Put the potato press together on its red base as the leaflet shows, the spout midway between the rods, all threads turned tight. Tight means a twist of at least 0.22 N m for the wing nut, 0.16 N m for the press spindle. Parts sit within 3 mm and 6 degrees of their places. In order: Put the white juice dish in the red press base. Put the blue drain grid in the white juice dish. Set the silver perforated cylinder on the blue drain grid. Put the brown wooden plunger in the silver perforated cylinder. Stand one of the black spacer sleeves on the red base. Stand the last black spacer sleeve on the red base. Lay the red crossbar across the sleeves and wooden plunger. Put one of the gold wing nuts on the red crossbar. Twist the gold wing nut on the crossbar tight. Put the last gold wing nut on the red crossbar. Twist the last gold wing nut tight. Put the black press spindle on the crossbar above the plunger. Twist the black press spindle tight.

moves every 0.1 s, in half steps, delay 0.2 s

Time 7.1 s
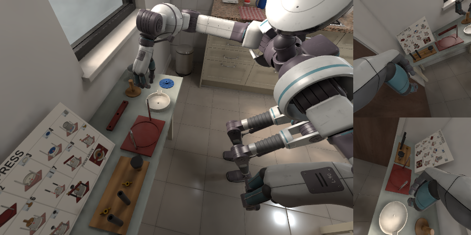C551 R468630405510598517451519415014t522542652i530575654m506577654e520602517 L548600270500600500600500497028t522466653i530418655m506418654e652621237

R501542499503490500500t500498501
R500560500e504526504
R500570500500498500500e506532506
R500578500e507536507
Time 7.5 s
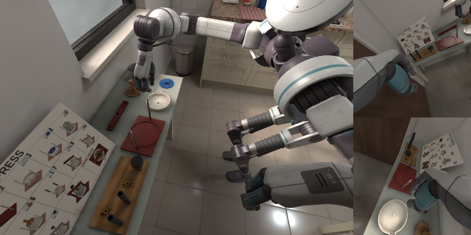C551 R468637405509598519460521411020t521538653i530578655m506578654e520607517 L548600270500600500600500497028t521466653i530418655m506418654e652621237

R500576500e509536508
R500574500
R500568500
R500558500
